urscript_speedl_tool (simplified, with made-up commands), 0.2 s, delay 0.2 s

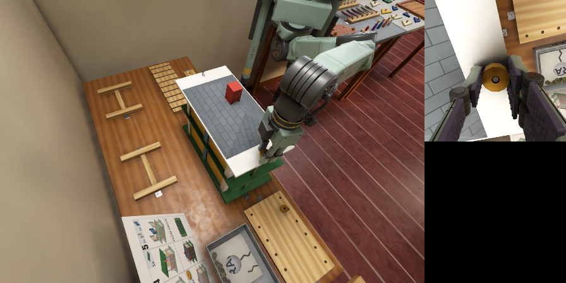R 183 472 275, 1 100 0, 25 0 -97, 27. Base. Camera 771, 6 84 54, 100 -7 0

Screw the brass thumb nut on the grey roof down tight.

speedl(in_tool([0.000, 0.000, 0.000, -0.01, 0.01, 2.07]), a=5)
rq_move(209)
set_base([0.000, 0.000, 0.00])
